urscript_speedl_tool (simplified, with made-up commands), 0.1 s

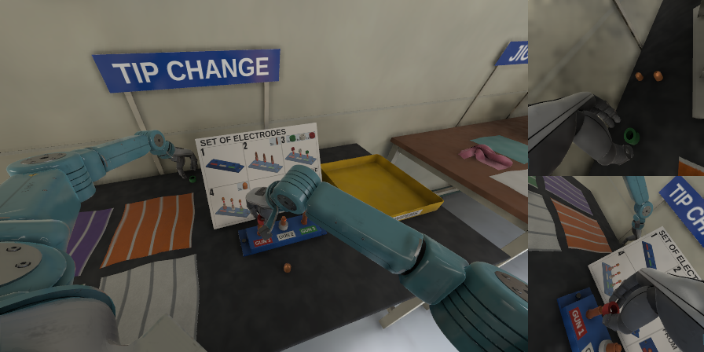R -6 426 340, 8 99 11, -67 -3 74, 21, tips 14 29 125, 21 64 125, 4 65 125. L -317 489 636, 0 100 0, -33 0 -94, 46, tips 15 -16 124, 21 -78 125, 4 -78 126. Base. Head 31 39. Camera 544, 0 63 78, 100 0 0

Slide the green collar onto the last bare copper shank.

right: speedl(in_tool([0.006, 0.025, 0.037, 0.07, -0.03, -0.03]), a=5)
right: rq_move(238)
right: set_thumb([0.000, 0.000, 0.000])
right: set_index([0.000, 0.000, 0.000])
right: set_middle([0.000, 0.000, 0.000])
left: speedl(in_tool([0.007, -0.014, 0.013, 0.00, 0.00, 0.00]), a=5)
left: rq_move(132)
left: set_thumb([0.000, 0.000, 0.000])
left: set_index([0.000, 0.000, 0.000])
left: set_middle([0.000, 0.000, 0.000])
set_base([0.000, 0.000, 0.00])
set_head([0.00, 0.00])
